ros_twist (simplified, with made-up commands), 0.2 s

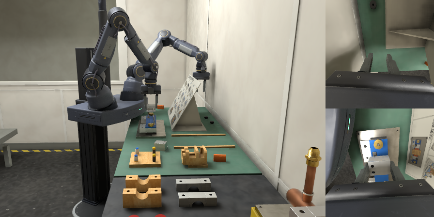R 286 8 118, 0 0 -100, 86 51 0, 50. L 434 416 162, 0 0 -100, -93 -38 0, 35. Base. Camera 1017 -1212 449, -46 86 -24, 88 47 0

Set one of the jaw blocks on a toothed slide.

right_twist: {linear: {x: 0.001, y: 0.000, z: -0.021}, angular: {x: 0.00, y: 0.00, z: 0.00}}
right_gripper: {position: 0.040}
left_twist: {linear: {x: 0.000, y: 0.000, z: 0.000}, angular: {x: 0.00, y: 0.00, z: 0.00}}
left_gripper: {position: 0.035}
cmd_vel: {linear: {x: 0.000, y: 0.000}, angular: {z: 0.00}}
